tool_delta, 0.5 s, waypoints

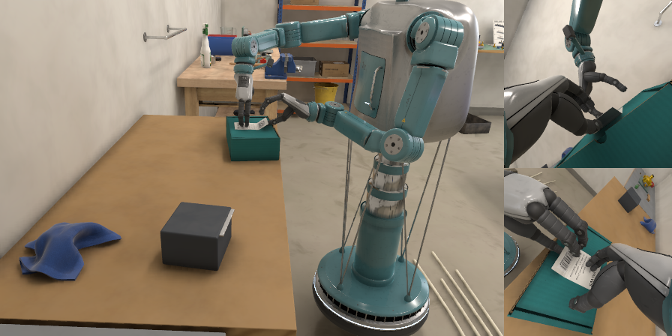R -9 379 1317, 4 96 29, -12 29 -95, 72, tips 15 3 124, 22 91 125, 5 90 125. L 53 369 1288, -86 50 -11, 49 87 6, 29, tips 15 -21 125, 21 -65 125, 4 -65 125. Base. Camera 1331, 1 40 92, 100 -2 0

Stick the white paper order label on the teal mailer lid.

R499499505502501501504t500500500i498503500m498504501 L501492479499500500490t500489498i500501500m500500500 B500500500
